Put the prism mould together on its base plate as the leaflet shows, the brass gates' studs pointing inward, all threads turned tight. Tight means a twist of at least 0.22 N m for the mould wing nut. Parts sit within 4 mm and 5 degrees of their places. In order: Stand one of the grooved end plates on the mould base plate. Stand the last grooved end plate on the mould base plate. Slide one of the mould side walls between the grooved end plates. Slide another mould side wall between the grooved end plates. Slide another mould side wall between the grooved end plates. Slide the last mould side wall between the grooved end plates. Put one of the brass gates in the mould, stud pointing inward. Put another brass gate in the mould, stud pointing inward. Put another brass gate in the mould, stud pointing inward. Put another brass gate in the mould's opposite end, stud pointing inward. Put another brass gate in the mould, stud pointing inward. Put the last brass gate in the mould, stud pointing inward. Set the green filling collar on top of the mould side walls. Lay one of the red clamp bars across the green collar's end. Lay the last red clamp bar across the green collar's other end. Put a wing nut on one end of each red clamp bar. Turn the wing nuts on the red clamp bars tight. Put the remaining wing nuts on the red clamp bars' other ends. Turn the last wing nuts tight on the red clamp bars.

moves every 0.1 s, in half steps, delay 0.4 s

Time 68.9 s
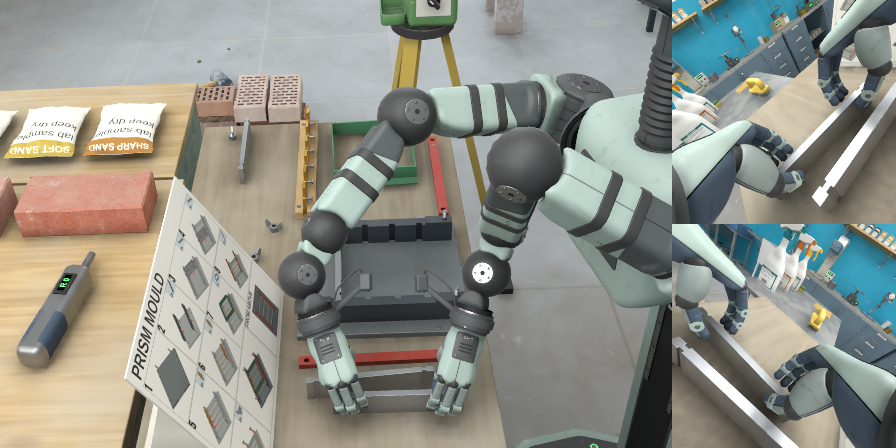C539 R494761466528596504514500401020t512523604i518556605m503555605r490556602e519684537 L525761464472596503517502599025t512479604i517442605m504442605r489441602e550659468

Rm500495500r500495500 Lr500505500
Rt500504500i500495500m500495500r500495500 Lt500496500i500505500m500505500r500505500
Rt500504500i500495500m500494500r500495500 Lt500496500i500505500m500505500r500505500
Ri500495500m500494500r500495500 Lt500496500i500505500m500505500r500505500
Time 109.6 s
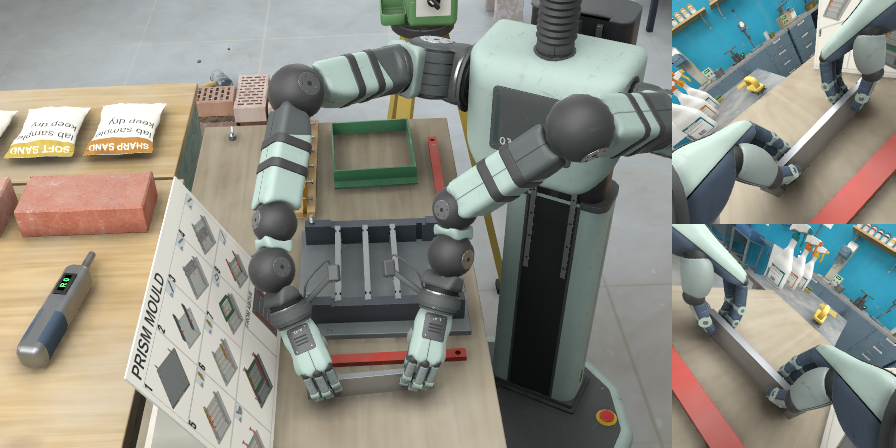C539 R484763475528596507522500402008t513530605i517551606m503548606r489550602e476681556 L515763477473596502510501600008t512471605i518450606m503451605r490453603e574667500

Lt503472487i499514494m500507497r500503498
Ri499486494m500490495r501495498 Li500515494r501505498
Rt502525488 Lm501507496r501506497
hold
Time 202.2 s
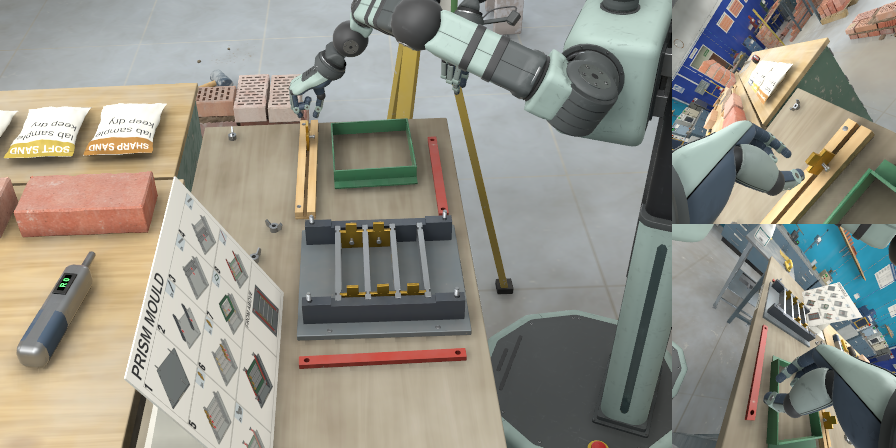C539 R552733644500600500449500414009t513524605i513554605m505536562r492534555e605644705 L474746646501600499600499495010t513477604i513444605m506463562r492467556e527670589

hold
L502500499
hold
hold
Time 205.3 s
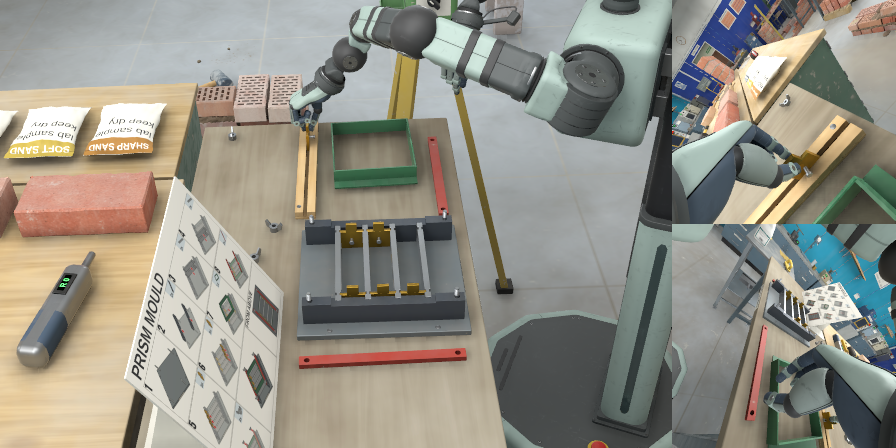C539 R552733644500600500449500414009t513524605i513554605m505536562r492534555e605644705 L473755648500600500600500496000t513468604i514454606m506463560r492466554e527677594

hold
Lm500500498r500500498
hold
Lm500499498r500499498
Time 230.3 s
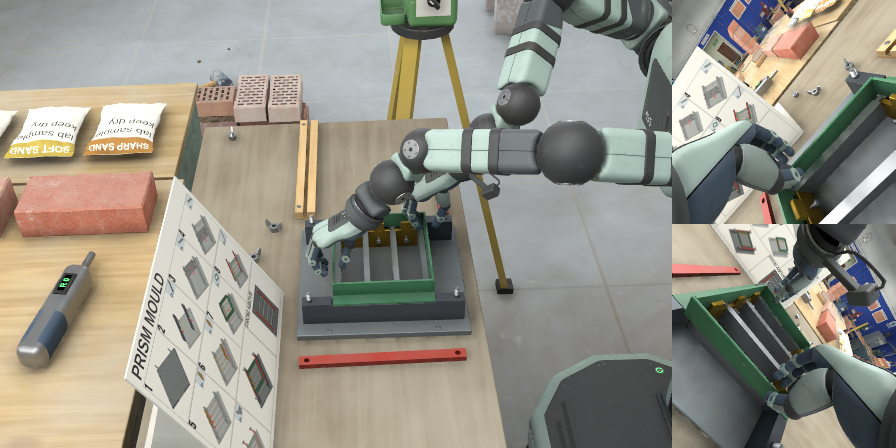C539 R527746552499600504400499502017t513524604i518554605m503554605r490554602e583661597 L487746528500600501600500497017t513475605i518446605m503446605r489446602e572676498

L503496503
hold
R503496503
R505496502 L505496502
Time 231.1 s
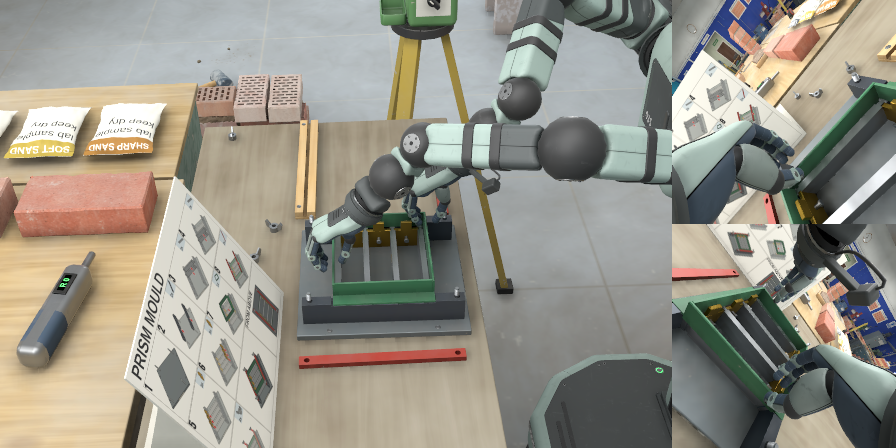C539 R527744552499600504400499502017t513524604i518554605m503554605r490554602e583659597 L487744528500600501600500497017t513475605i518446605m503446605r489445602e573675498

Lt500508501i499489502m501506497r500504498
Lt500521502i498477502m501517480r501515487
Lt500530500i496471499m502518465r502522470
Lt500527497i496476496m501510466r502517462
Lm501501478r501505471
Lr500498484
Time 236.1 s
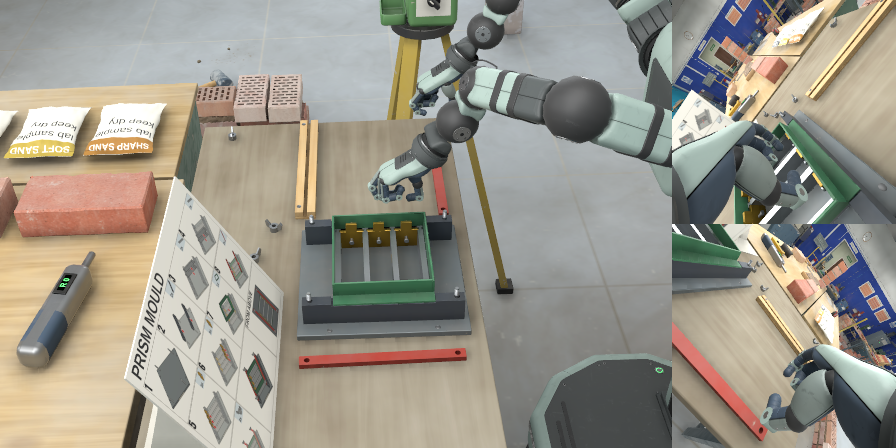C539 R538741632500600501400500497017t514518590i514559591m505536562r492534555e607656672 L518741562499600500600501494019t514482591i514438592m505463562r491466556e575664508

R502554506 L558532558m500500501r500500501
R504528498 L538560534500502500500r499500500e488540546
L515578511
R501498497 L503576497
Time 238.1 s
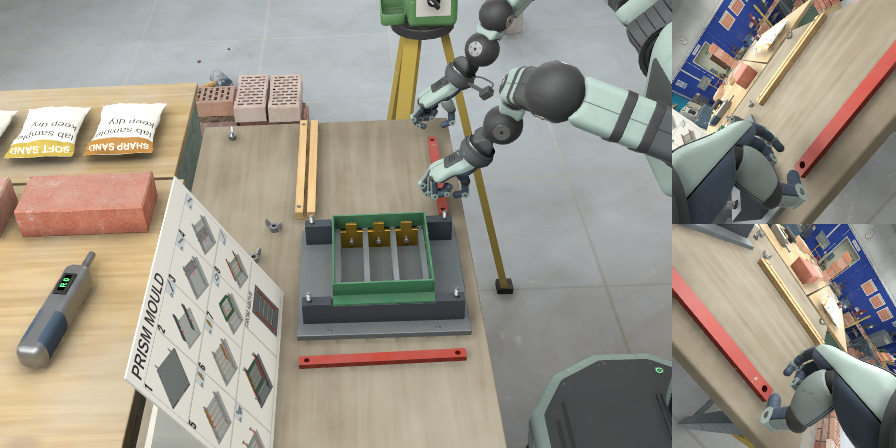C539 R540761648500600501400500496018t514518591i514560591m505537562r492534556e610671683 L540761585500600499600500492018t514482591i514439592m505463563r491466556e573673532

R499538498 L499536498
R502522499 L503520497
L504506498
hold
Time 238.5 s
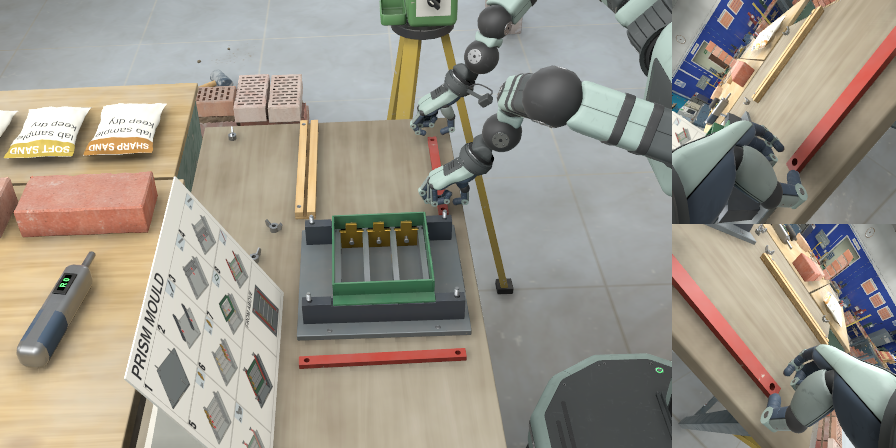C539 R540766648501600501400501497018t514518591i514560591m505537562r492534556e608673682 L540766585501600499600499492018t514482591i514439592m505463563r491466556e573676533

R503498497t500502500i500498500 Lt500498500i500502500
Rt500505499i500495500 L501498497t501495500i501505500
hold
Ri500495500 Li501505500
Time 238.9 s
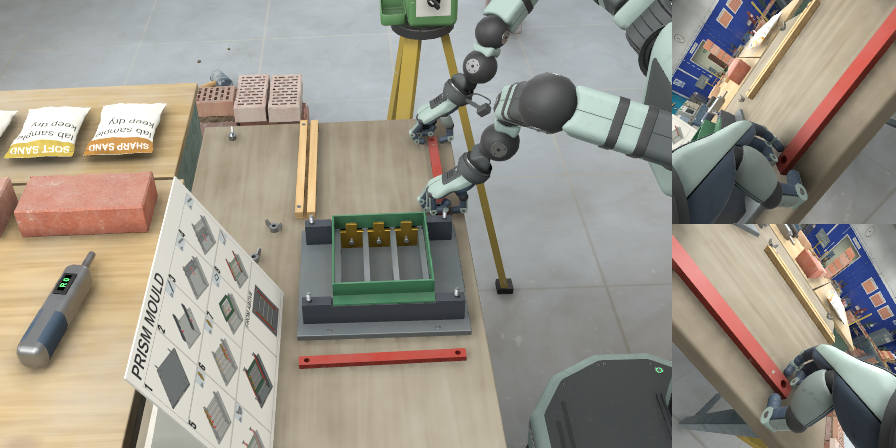C539 R540771648501600501400501497018t514518591i514560591m505537562r492534556e605675682 L540770585501600499600499492018t514482591i514439592m505463563r491466556e572679534

Rt501502500i501495500 Li500505500
Ri501495500 Lt500499500i500505500
Rt500502500i500499500 Lt500498500i500503500
Rt500501500i500497499 Lt500497500i500499500
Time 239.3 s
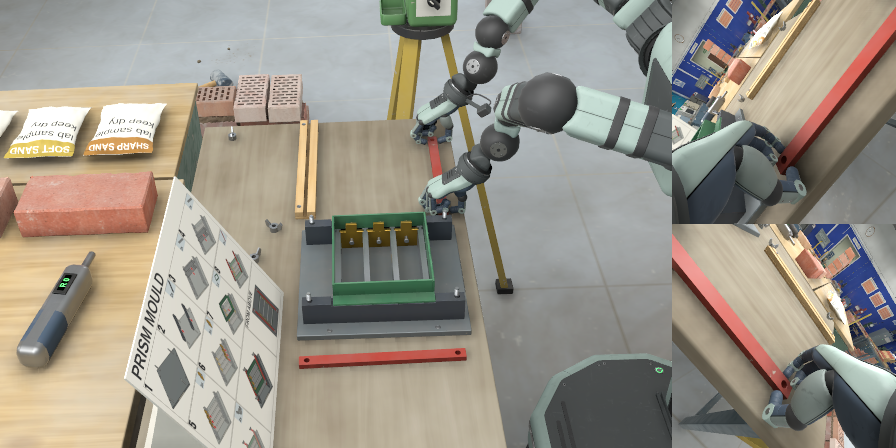C539 R540771648501600501400501497012t514523590i514556591m505537562r492534556e605675682 L540770585501600499600499492012t514478591i515443592m505463563r491466556e572679534

Rt500508497i501491496m500500498r500500498 Lt500499499i501503499
Rt501514493i503485491m500500497 Lt501492496i502510495m500500498r500500498
Rt502516492i504484490r500500497 Lt501486493i503516491m500500497
Rt502517491i504483490m500500497 Lt502484492i503516490r501500497
Ri503483490r500500498 Lt502483491i503517490m500500497
Rm500500497r500500498 Lr500500498
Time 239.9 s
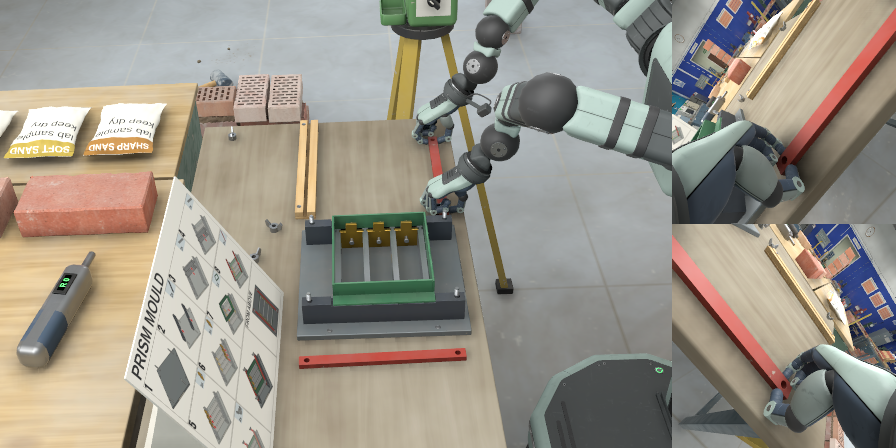C539 R540771648500600501400501497008t514524590i515552592m505537562r492534556e605675682 L540770585501600499600499492008t515476591i515446592m505463563r491466556e572679534

Rr500500498 Lm500500497r500500498
Lr500500498
Rm500500498r500500498
R501496497 L502496499m500500498r500500498
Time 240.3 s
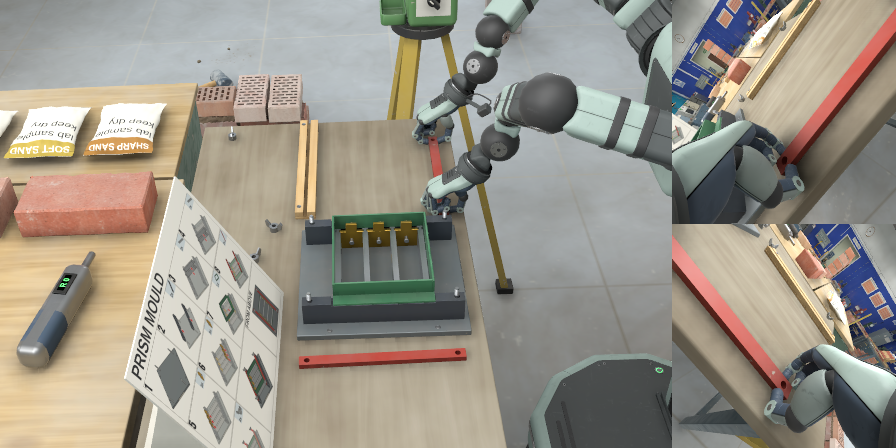C539 R540771648501600501400501497007t515525590i515552592m505537558r492534552e605675682 L540770585501600499600499492007t515475590i515448592m505463559r492466552e572679534

R501482497 L502484499
R501464497m500500498r500501498 L502464499
R503438497 L504438498m500500498r500499498
R505416496e530468505 L504416498e510454481
R503400497 L504402498
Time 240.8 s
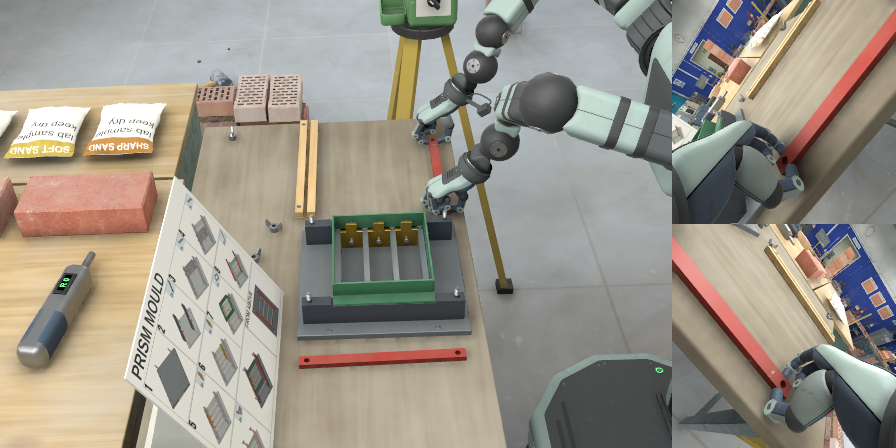C539 R540770648501600501400501497007t515525591i516552592m505537555r492534550e605675682 L540770585501600498600499492007t515475591i515448592m505463556r492466550e572679534

R498398490500496500500m500501499r500501499 L506400493502496499500m500499499r500499499
R481416469500484500500 L515418474502484499500
R465442445500470500500 L524440453500472500500e531442492
R455470428500464500500 L531470444500466500500e536442505
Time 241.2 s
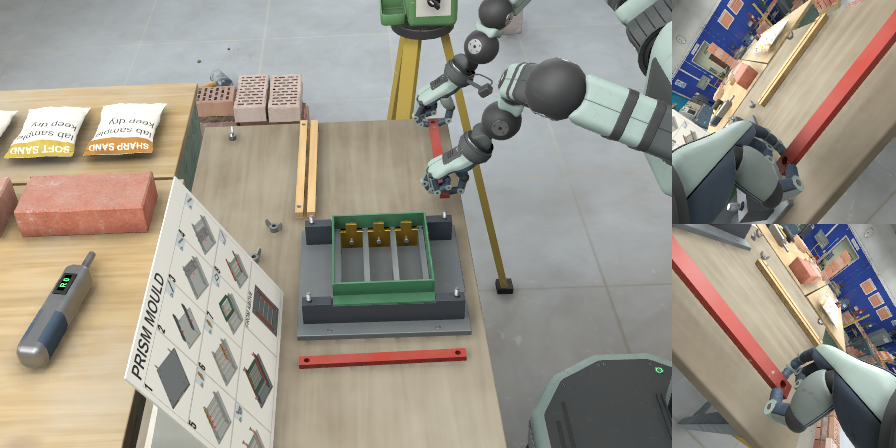C539 R540757648500600501400500497007t515525591i516552592m505537553r492535548e610670682 L540756585500600499600499492007t515475591i515448592m505463554r492465548e574671532

R455488421500462500500 L533488443500464500500e536452513
R456496419500462500500 L533496448500464500500e530462516
R458496418500462500500 L532496452500464500500e528470517
R458496413499462503500 L530496453500462500500e526474515
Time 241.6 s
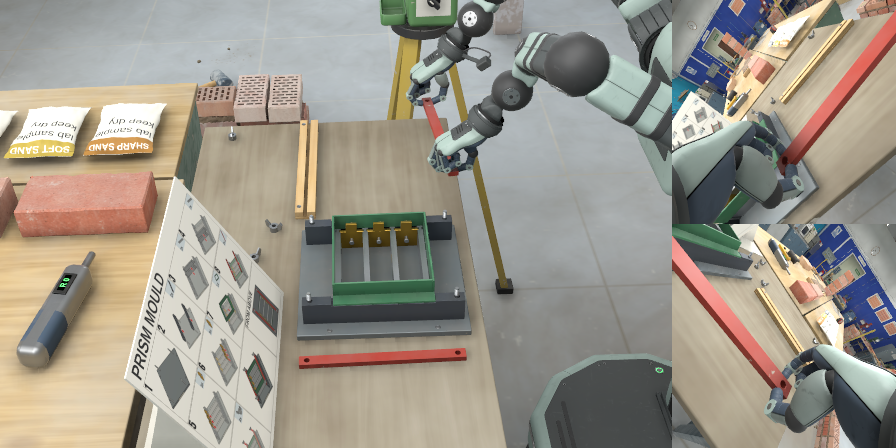C539 R536743642500600501401500487007t515525591i516552592m505538553r492536547e612662679 L543742580501600499600500503007t515475591i515448592m505462553r492465547e579659528

R460498408499462503500 L529498456500462500500e524478516
R463498409498462501500 L526498459500464500500e524480516
R466498412498464501500 L523498462500466500500e515488511
R476496426498472501500 L518496471500472500500
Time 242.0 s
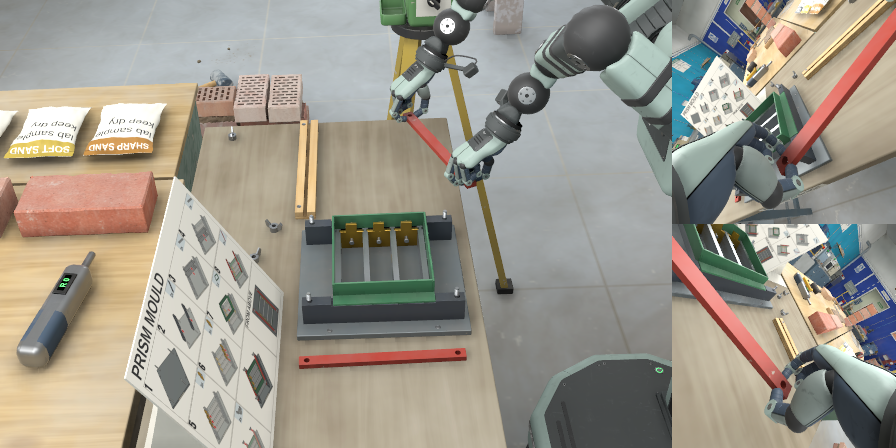C539 R524742625500600501409501458007t515525591i516552592m505538552r492536547e600660670 L550741567500600499595500532007t515475591i515448592m505462553r492465547e585651530

R484496444498480501500 L513498479500480500500
R495496467498488501500 L509498490500490500500
R503498486
R506498493501498502500
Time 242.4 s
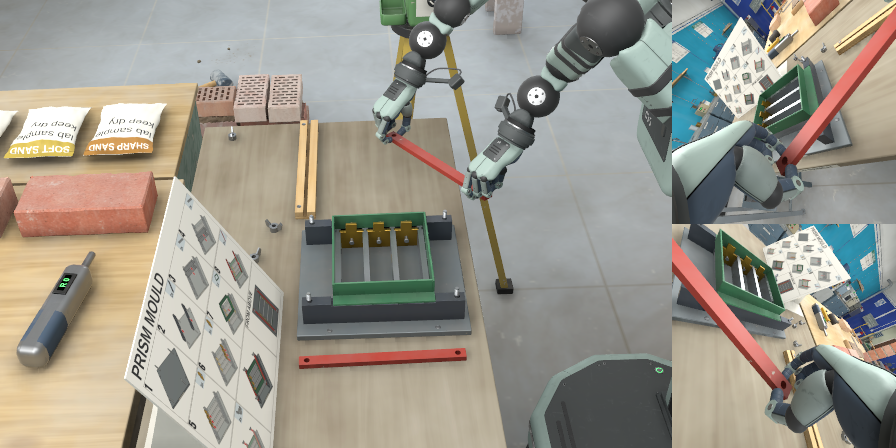C539 R516742608499600501423500436007t514525591i516552592m505538552r492536547e589662659 L555741558501600499583500555007t515475591i515448592m505462553r492465547e590646533

hold
hold
hold
B502498506
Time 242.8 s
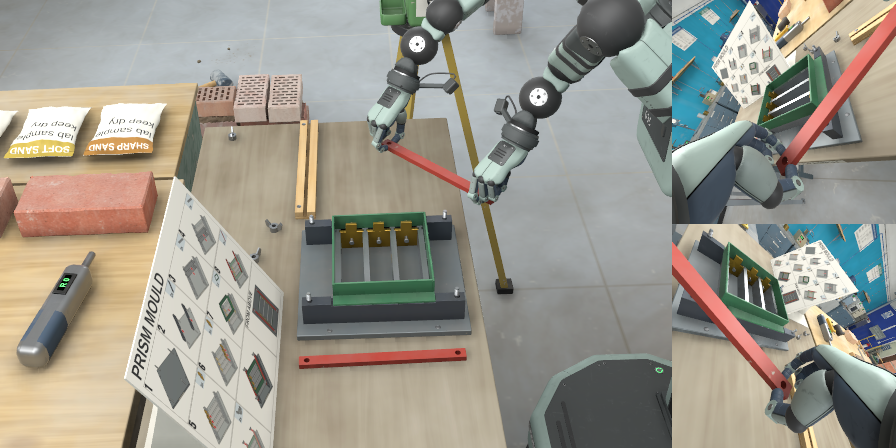C539 R514742603499600500427500432007t514525591i516552592m505538552r492536547e586663654 L556741556501600499579500561007t515475591i515448592m505462553r492465547e590646533

B506493515
B510488527
L495498504 B515484538
R502500499 B519480548
B523476556
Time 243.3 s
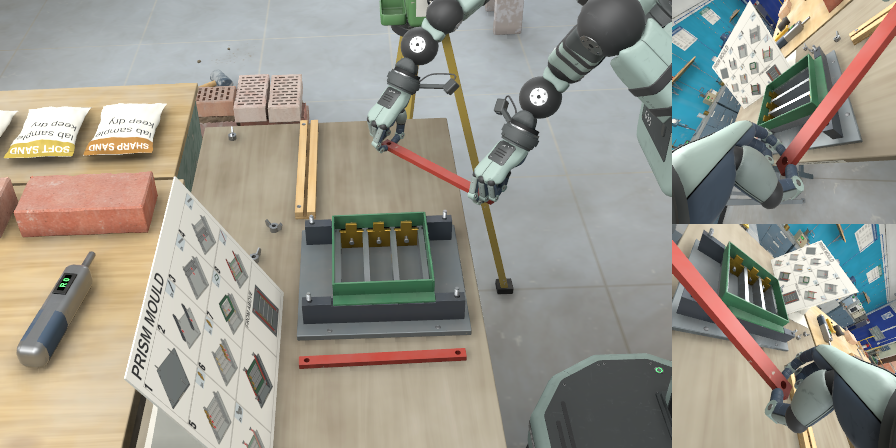C539 R514742603499600500427499431007t514525591i516552592m505538552r492536547e585663654 L556741556501600498579500561007t515475591i515448592m505462553r492465547e590646532

B526473563
B528471570
B530469576
B532468579
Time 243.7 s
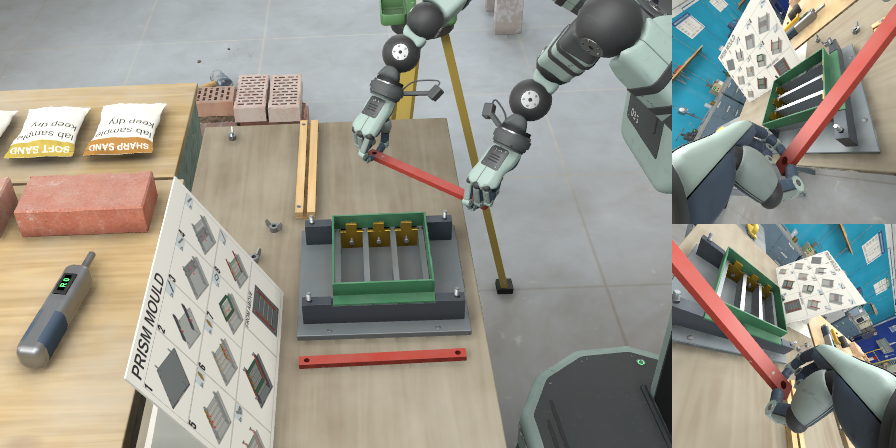C539 R505742593499600500435499424007t514525591i516552592m505538552r492536547e570663652 L552741551501600498572500569007t515475591i515448592m505462553r492465547e588646532

B533467580
B533467580
B533467579
B531469576
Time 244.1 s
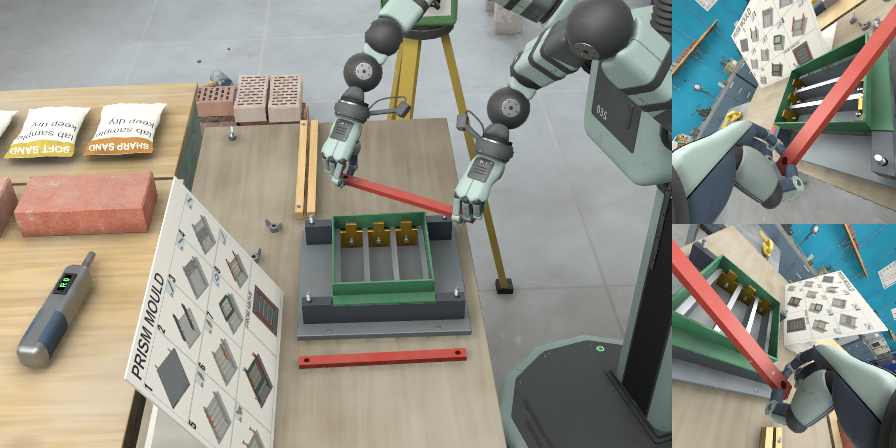C539 R490742574499600500452499412007t514525591i516552592m505538552r492536547e543663644 L545741542501600499557500582007t515475591i515448592m505462553r492465547e585646530

B528471571
B525473564
B523476558
B520480548
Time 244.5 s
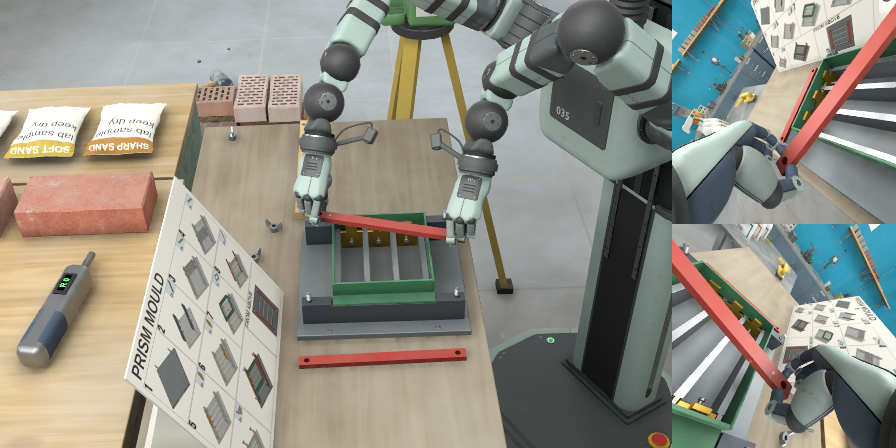C539 R479742547499600500474499403007t514525591i516552592m505538552r492536547e514663628 L540741529502600499536500593007t515475591i515448592m505462553r492465547e582646527

B515484538
B510488527
B506493517
hold
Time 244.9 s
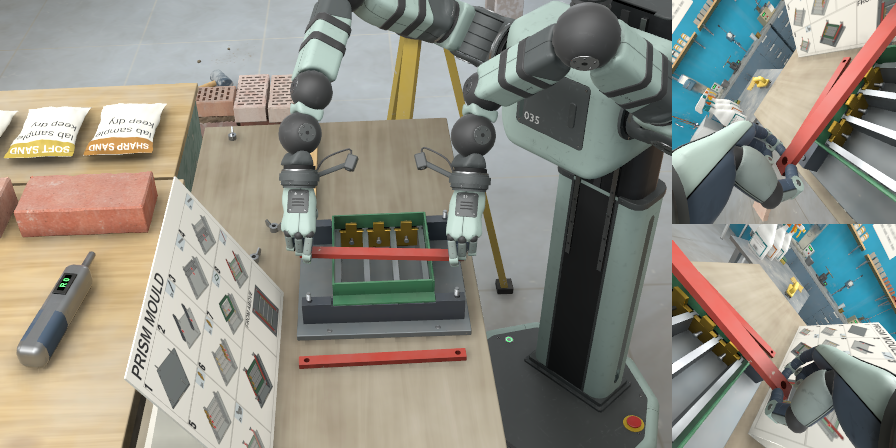C539 R476742526499600500491499400007t514525591i516552592m505538552r492536547e494662610 L538741519502600499519500598007t515475591i515448592m505462553r492465547e580646524

Rt503517491
hold
hold
hold
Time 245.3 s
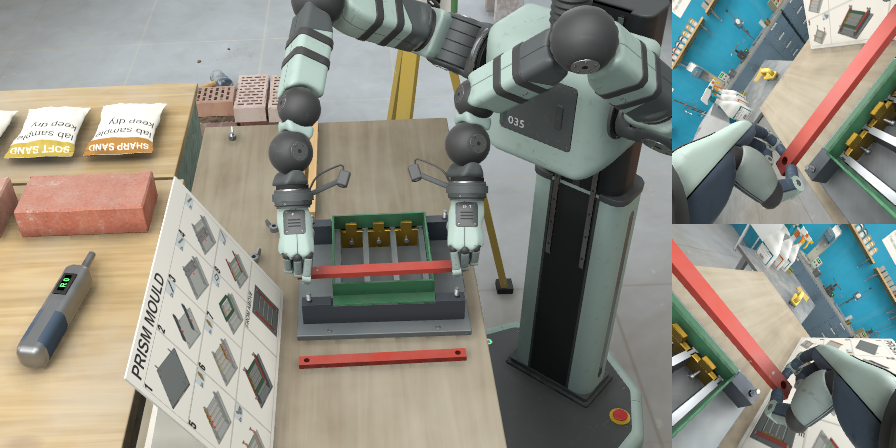C539 R475742513499600500502500400007t514525591i516552592m505538552r492536547e486662601 L538741513502600500508500600007t515475591i515448592m505462553r492465547e579646522

R504516500 L497516497
R506530500500502500500 L498532494498502501500
R508538499498502501500 L498538494498504501500
R508536499 L498536494
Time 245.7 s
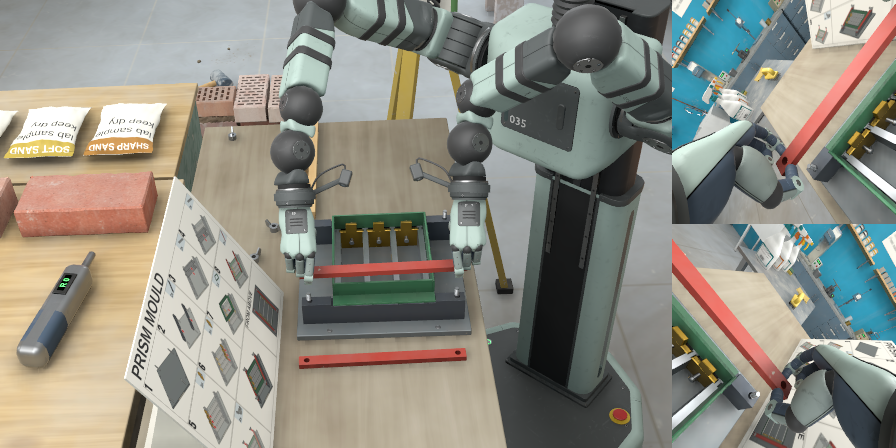C539 R475741513499600499502499400007t514525591i516552592m505538552r492536547e486662600 L539741513502600499508500600008t515475591i515448592m505462553r492465547e579646522

R508528503498500501500 L498528501
R507518506 L498518505
R507508506 L500508506
hold
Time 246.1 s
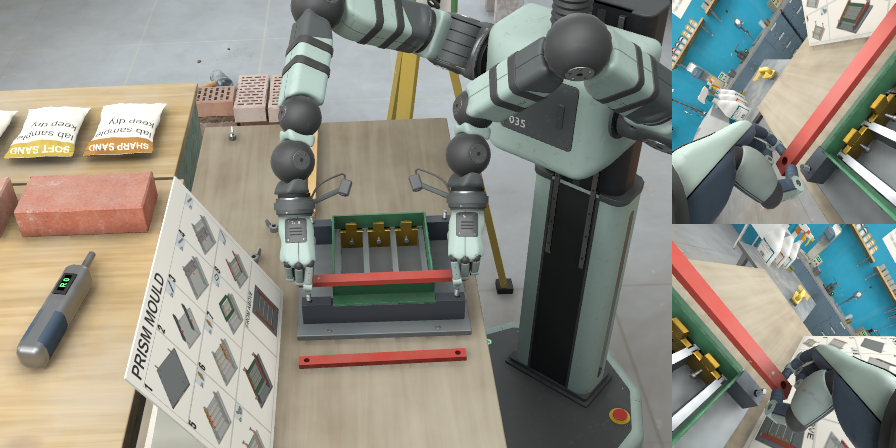C539 R475747513499600499501499400007t514525591i516552592m505538552r492536547e485665599 L538746512502600499509501600008t515475591i515448592m505462553r492465547e576649522

hold
hold
R508496499 L500496500499502503500
R509494501
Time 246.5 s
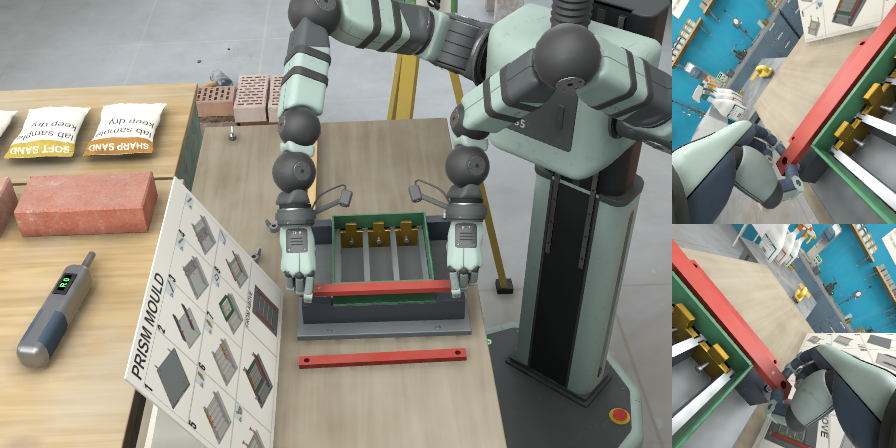C539 R475752514498600498501498400007t514525591i516552592m505538552r492536547e484667599 L538751512502600499509501600008t515475591i515448592m505462553r492465547e573652522

R509494501497500499500 L501496502498500501500
hold
hold
hold
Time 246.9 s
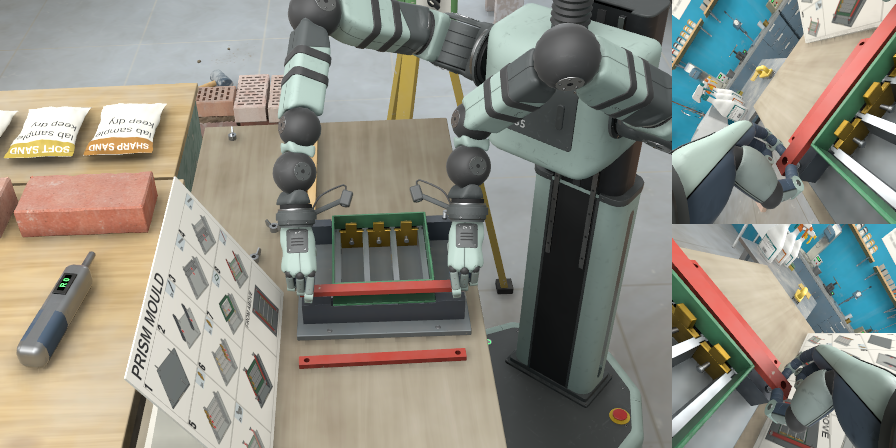C539 R475752513498600498501498400007t514525591i516552592m505538552r492536547e484667599 L538751512501600498510502599008t515475591i515448592m505462553r492465547e573652522

R508498499501500502500 L499498498501502502500
R509500501 L501500497
R509502501 L501504497
R507504501 L500506500501500502500
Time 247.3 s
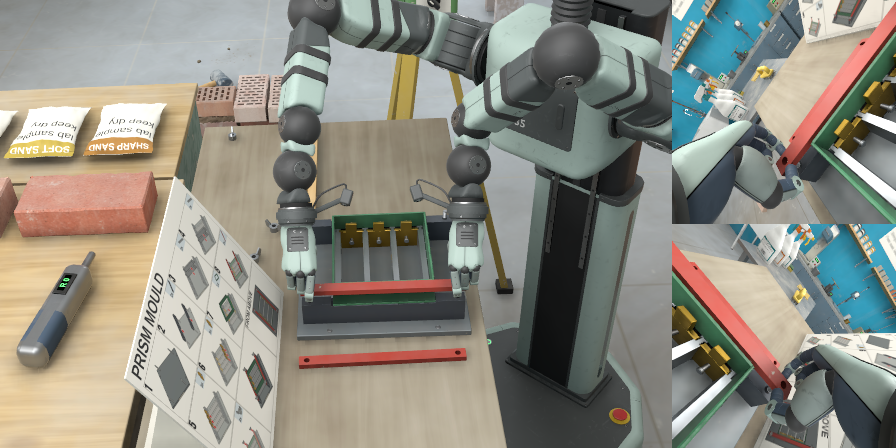C539 R475751514499600497501497400007t514525591i516552592m505538552r492536547e483668599 L538751512502600498510502600008t515475591i515448592m505462553r492465547e573652523

R506506500502500499500 L498508501
R508508499t504517491 L498510501
R508506499500500500500
L500500500
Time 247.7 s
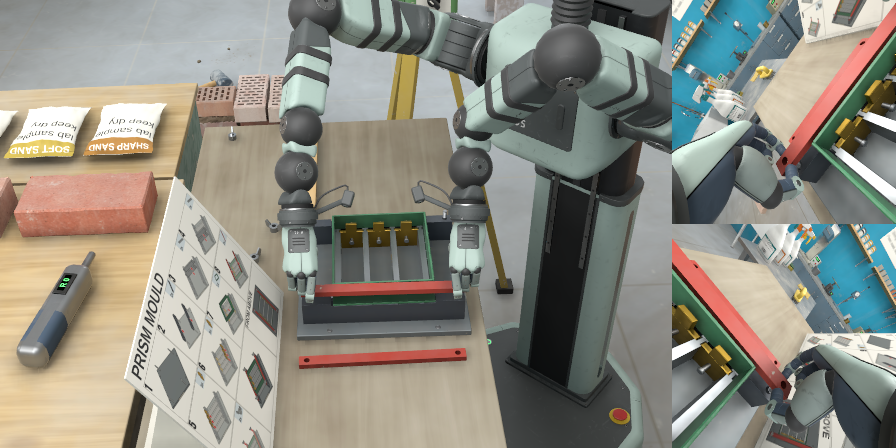C539 R475752514498600498500498400007t514525591i516552592m505538552r492536547e483667599 L539751512501600498510502599008t515475591i515448592m505462553r492465547e573652522

hold
R507496501
hold
R508500499 L498500501
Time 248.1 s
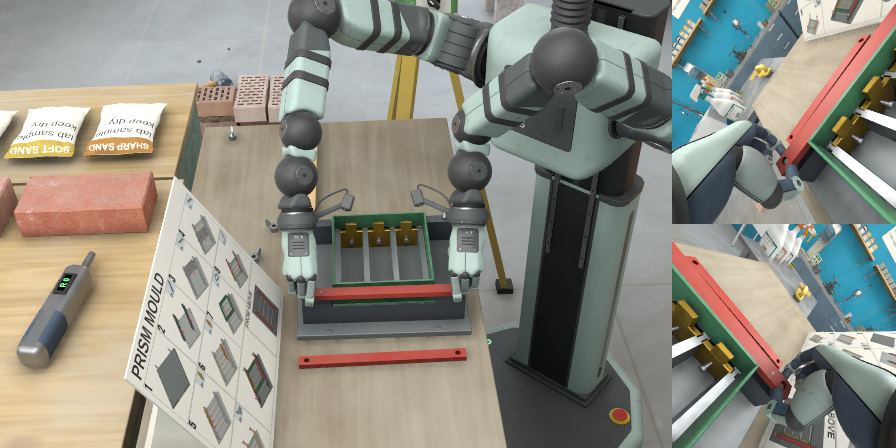C539 R475754513498600498500498400007t514525591i516552592m505538552r492536547e483668598 L538753512501600498510501599008t515475591i515448592m505462553r492465547e572654522

R509504501 L499504503498500501500
R506506504 L498506505
R506506504 L498506505
R510504498 L501504497
R514504492 L506502493
R514502497 L506502498
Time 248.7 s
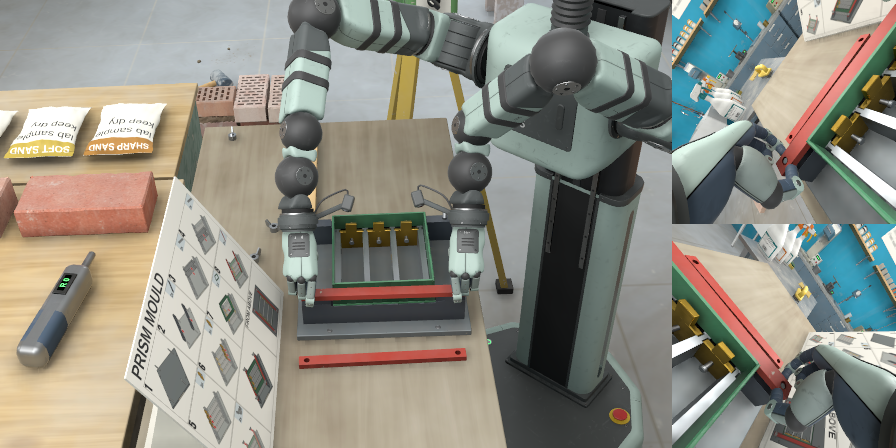C539 R475754513498600498500498400007t515525591i516552592m505538552r492536547e483669598 L539754512501600498510502599008t515475591i515448592m505462553r492465547e572654522

R512500504 L504500505
R507498501 L500500500
R504498494498498501500 L496500495
R505502496 L497502497
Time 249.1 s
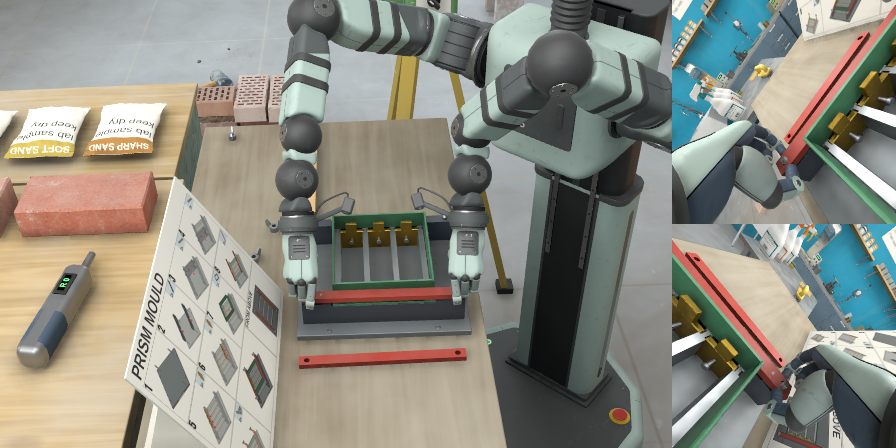C539 R475756514498600498500498400007t515525591i516552592m505538552r492536547e483669598 L539755512501600497510502599008t515475591i515448592m505462553r492465547e571655522

R509504501 L500504500
L501504502
hold
hold
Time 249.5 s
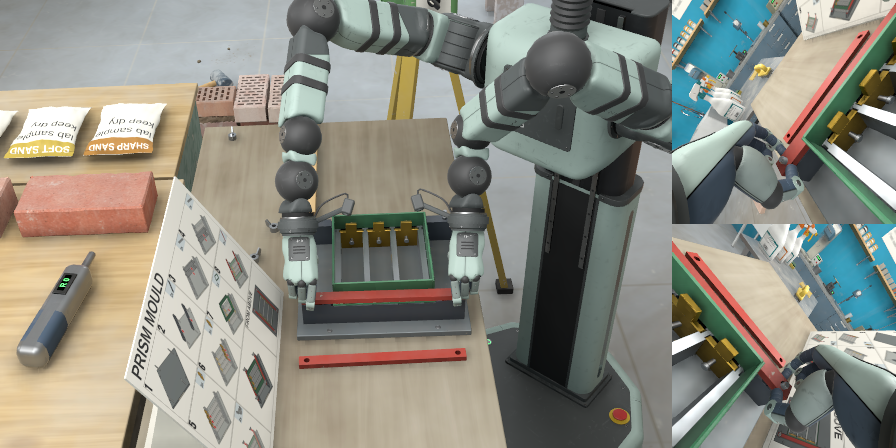C539 R475756513498600498501498400008t515525591i516551592m505538552r492536547e483670597 L538756512501600498510502599008t515475591i515448592m505462553r492465547e571655522

Rt502509496i501491495 Lt501491496i501509495
Rt500499500i500499500 Lt499500500i500501500
Ri500501500 Lt500501500i500499500
Rt500499500
Rt500499500i500501500 Lt500502500i500499500
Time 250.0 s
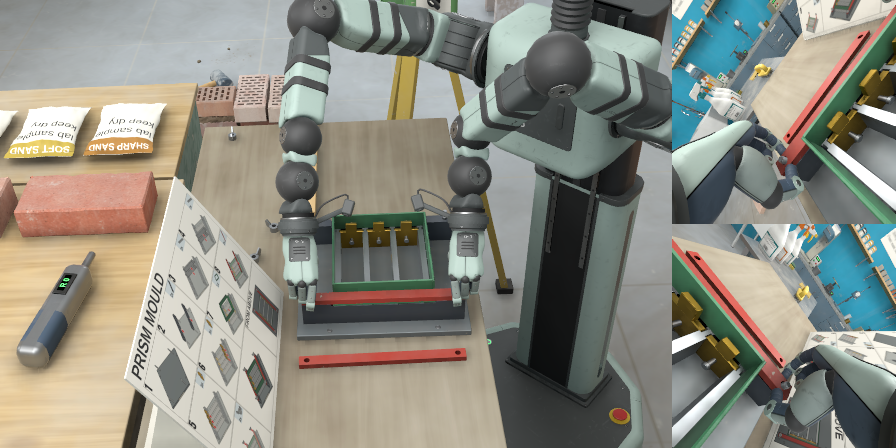C539 R475756513498600497501497400008t515525591i516552592m505538552r492536547e483670598 L538756512501600497510503599008t515475591i515448592m505462553r492465547e571656522

Rt500499500i500501500 Lt500502500
Rt500496500i500504500 Lt500504500i500497500
Ri500503500 Lt500502500
Rt500498500i500503500m500500501r500499501 Lt500501500
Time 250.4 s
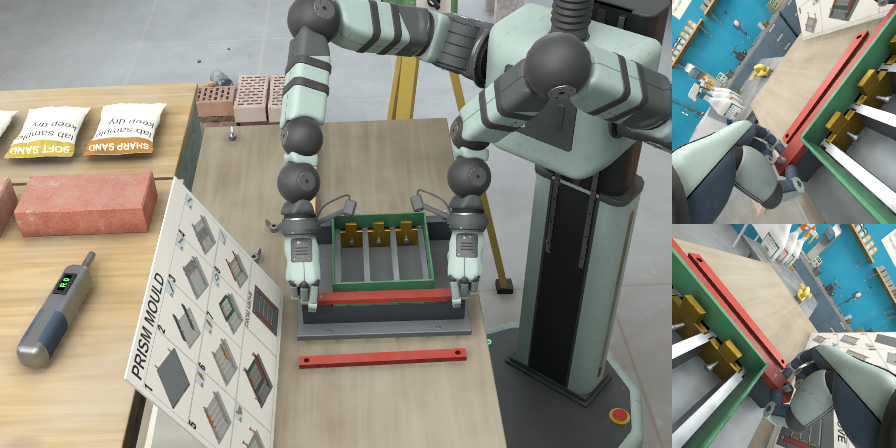C539 R476757513498600497501497400010t514523591i515553593m505538552r492536547e483670597 L538756512500600498510502599010t514477591i515446592m505462553r492465547e570656522

Rt500501500i499502499m500499505r500499504 Lt500499500i500498499m500501504r500501504
R503488501t500499500i499504499r500498505 L502488499t499502500i499496499m500501506
R503470501i499503499m500500505r500498505 L502470499m500501506r500501505
R502448495i499503500m500500505r500499505 L504452494t500501500i500499500m500500505r500501505
R501434482502500499500 L504438483500498500500i500501500
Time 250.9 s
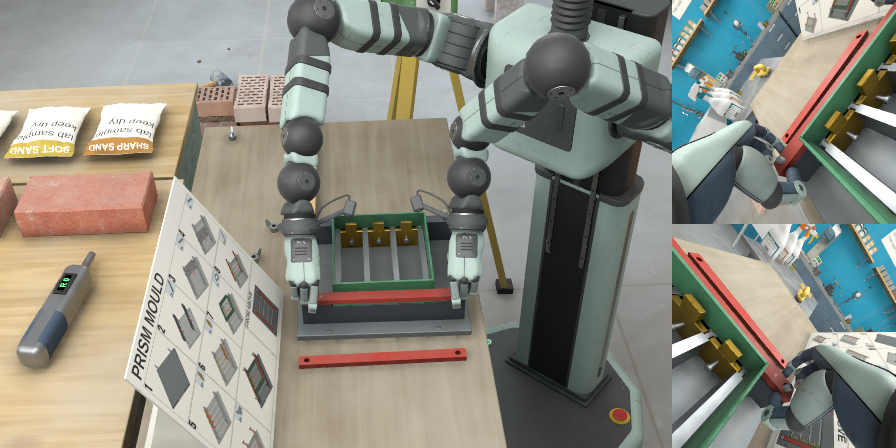C539 R476757513498600497501497400015t514520591i515556593m505538553r492536547e483670598 L538756512501600498510502599014t514479591i515444592m505462553r492465547e570656522

R500442457502498499500m500499503 L499446460502496499500m500500502r500500503
R498468427504496498500 L495470429502496499500
R496502411504494500500m500500501 L493500414502494499500m500500501e516516450
R494524412504494500500 L493524414502494499500
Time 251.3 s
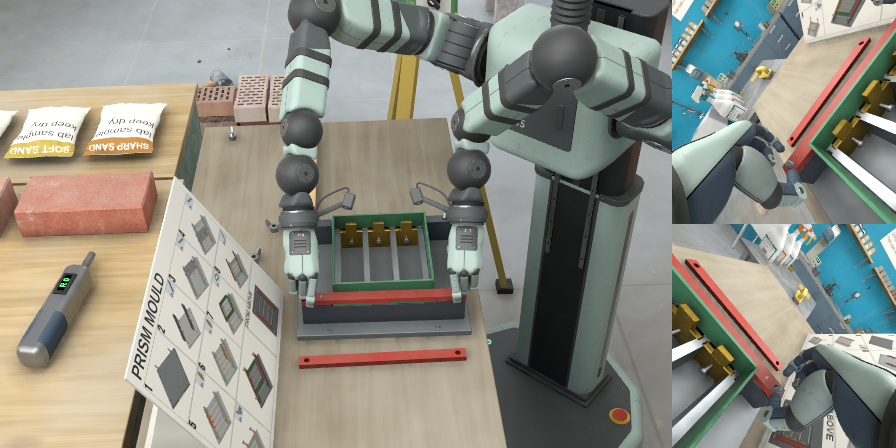C539 R476751513498600497501497400017t514519591i514560592m505537559r492533553e484667599 L538751512501600497510503599017t514481591i514440591m505464560r492466552e573652522

R497544439 L497546441500496500500
R500564474 L501562476
R502568499498500501500 L503564501
R500554506 L500552506
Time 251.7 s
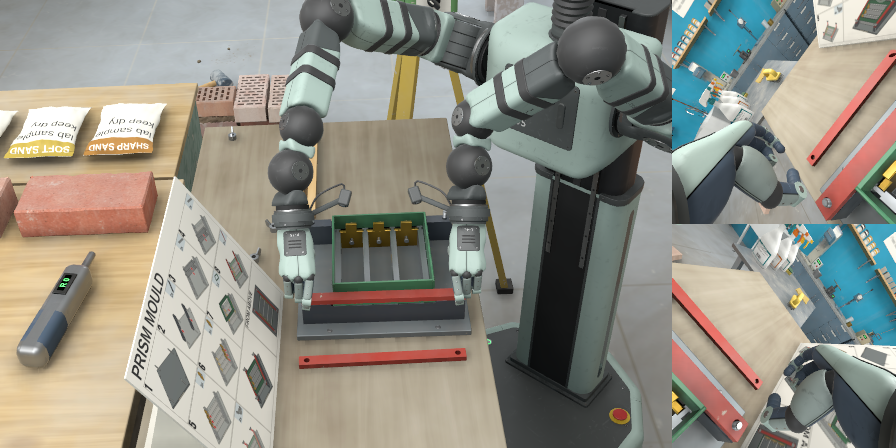C539 R475744502499600499503499400018t514519591i514561592m505536562r492533555e489667587 L537743502501600498508502600016t514480591i514441591m505464562r492466555e580649516

R502534504 L502534504
R503516501
hold
hold
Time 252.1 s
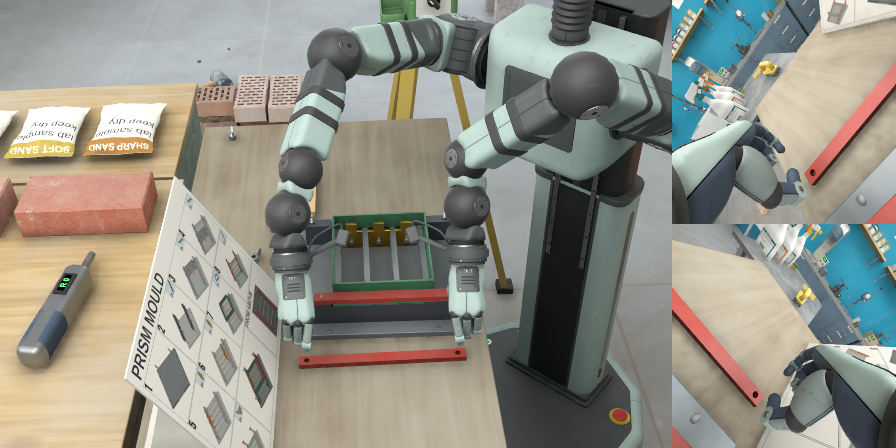C539 R474756491499600501505501400018t514518591i514561592m505537562r492533555e491678577 L536756491502600499505501600015t514480591i514441591m505463562r492466555e576658511

R503496501 L503498501
R503508501 L503510501
R501528502 L505530502503498501500
R501542502501500502500 L505542502
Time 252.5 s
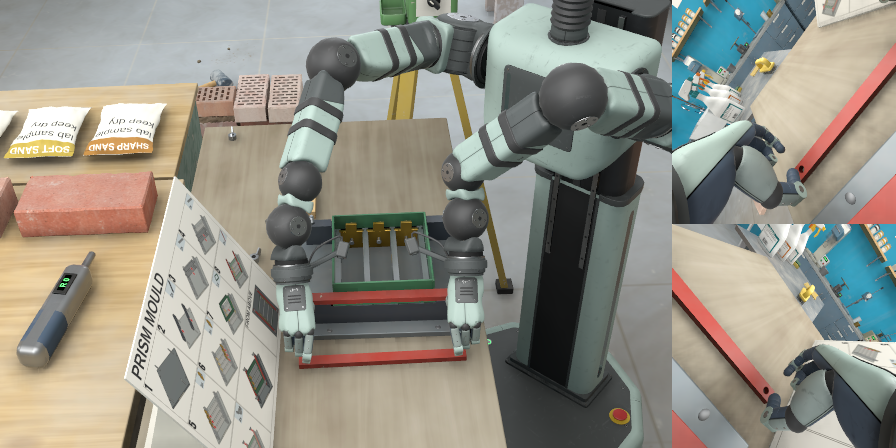C539 R474761491499600501505501400018t514518591i514561592m505537562r492533555e491681576 L536761492501600499505501600015t514480591i514441591m505463562r492466555e574661510

R503542501e498538494 L503542501
R504528500e500530494 L503530501
R502512504
L503500501
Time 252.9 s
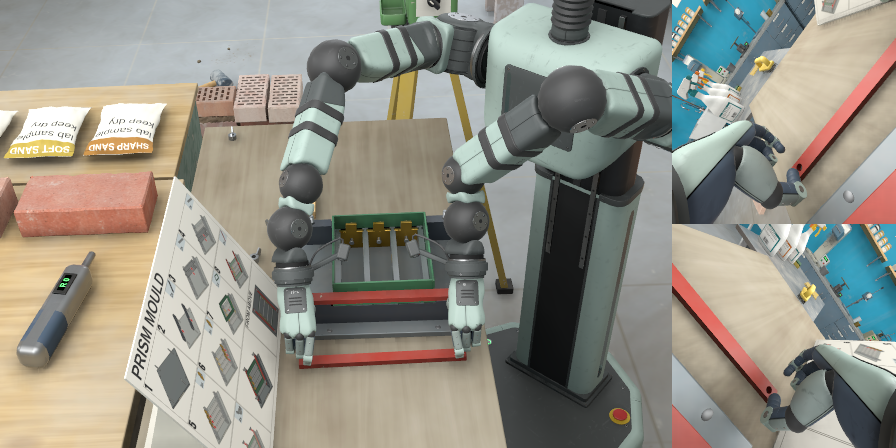C539 R474764492499600501505501400018t514518591i514561592m505537562r492533555e491682576 L536763492501600500505500600015t514480591i514441591m505463562r492466555e573663510

hold
Rt500504500i501496500 Lt500496500i500503500
Rt500505500i501495500 L503500501t500495500i500505500
Ri501495500
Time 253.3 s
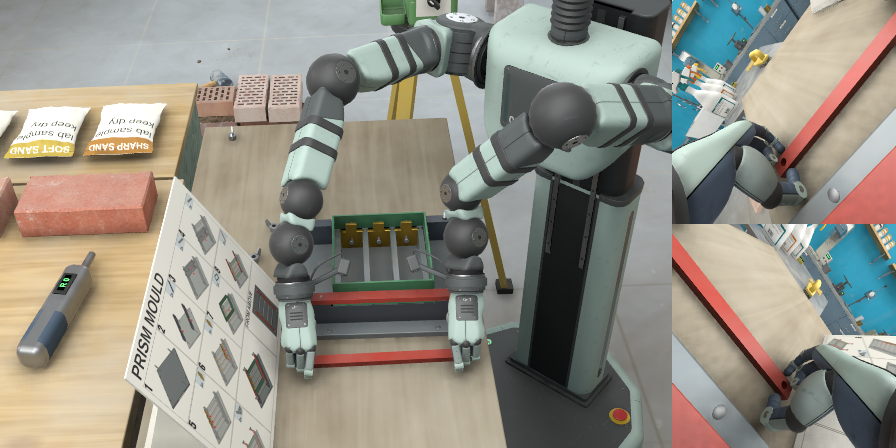C539 R474770492498600501505501400018t514518591i514561592m505537562r492533555e490687575 L536770492501600500504500600015t514480591i514441591m505463562r492466555e571668509

Ri500495500 Li500505500
R503498501i500495500 Lt500503500i501505500
Rt500501500i500497500 Li501505500
Rt500502500i500500499 Lt501495497i501505497m500500499r500500499
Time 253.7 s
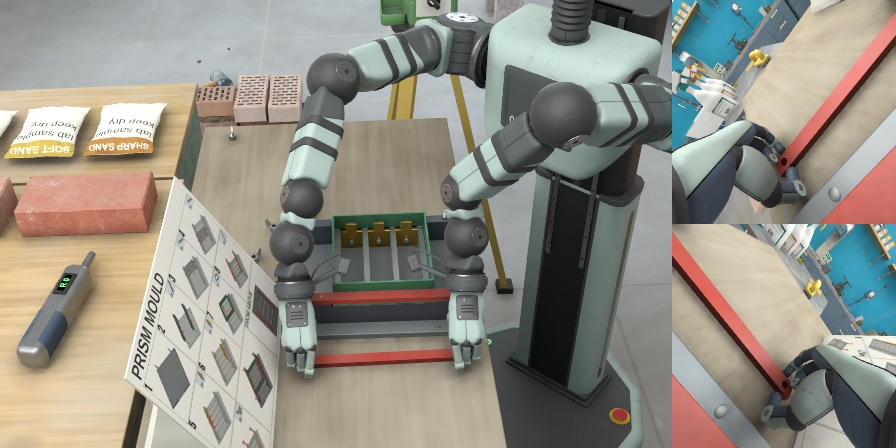C539 R474770492498600501505501400014t514521591i514558592m505537562r492533555e490687575 L537770492501600500504500600012t514478591i514444592m505463562r492466555e571668509

Rt500501499i501497499 Lt501487495i502510494m500500497r500500497
Rt501508496i502490495m500500498r500501498 Lt502482492i503514490
Rt502514493i503484492m500500497r500500497 Li503514491m500500497
Rt502516492i503484490 Lt502482492i503516490m500500497r500500498
